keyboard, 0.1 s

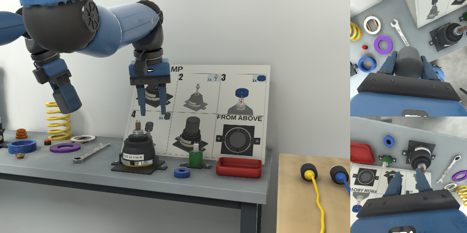R -55 125 841, 5 97 25, -100 6 -3, 39. L -290 116 917, 27 91 32, 61 9 -78, 59. Camera 1045, 0 17 99, 100 0 0

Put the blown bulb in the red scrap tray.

R> a10 f1 w6 i1 e3 j1 L> x10
